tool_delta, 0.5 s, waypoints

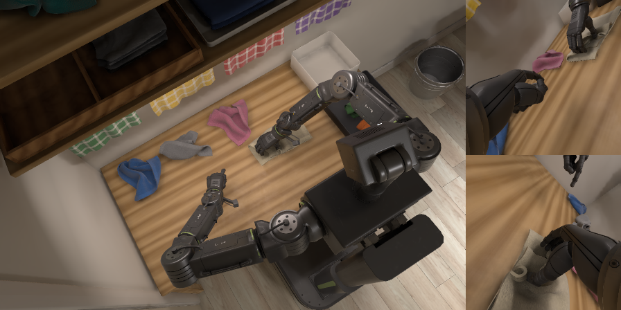R 9 1466 591, -1 100 -1, -93 -1 -38, 55, tips 14 0 103, 17 68 105, 3 68 105, -10 73 102, -23 70 92. L -180 1386 427, 0 98 18, 1 18 -98, 0, tips 28 -66 79, 24 -92 102, 4 -33 54, -9 -31 49, -19 -31 46. Base. Camera 2288, -9 93 36, 100 10 0

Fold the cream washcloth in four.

R500502500500500500446t501537495i500480497m500486497r500483500l500488500 L499500500500500500500t500500500m500500501r500500500l501500500 B500500500
